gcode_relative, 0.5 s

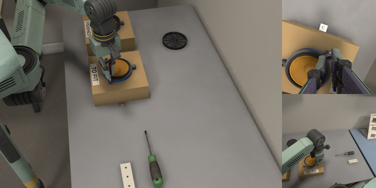R 487 -66 141, 0 -2 -100, -99 16 -1, 8. Base. Camera 124 -688 873, 40 50 -77, 78 -63 0

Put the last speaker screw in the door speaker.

G91 G1 X48.6 Y91.9 Z-5.1 A0.0 B0.1 C-15.3 S6.2
